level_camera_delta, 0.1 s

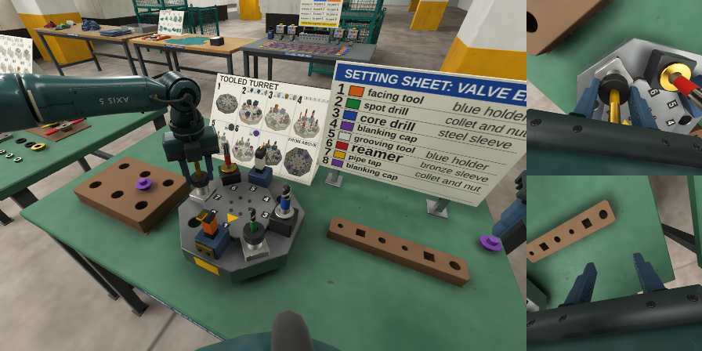R 402 294 199, 0 100 0, 79 0 -62, 54. L -157 360 422, -1 100 0, 95 0 32, 41. Base. Head 6 40. Camera 506, 0 64 76, 100 0 0

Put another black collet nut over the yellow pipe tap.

R500500500 L501502500500558500490 B500500500 E499500
